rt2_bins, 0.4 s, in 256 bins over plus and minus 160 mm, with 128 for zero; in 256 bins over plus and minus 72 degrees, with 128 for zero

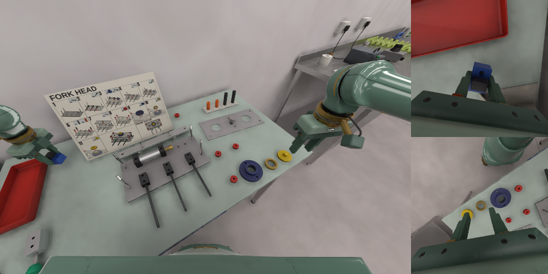R 390 -298 210, 0 0 -100, -15 99 0, 43. L 441 633 68, -2 1 -100, 100 6 -2, 35. Base. Head 0 49. Camera 133 0 554, 66 0 -75, 0 -100 0

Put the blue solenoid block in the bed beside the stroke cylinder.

0 128 128 128 128 128 128 156 135 93 157 128 127 133 255 128 128 128 128 128
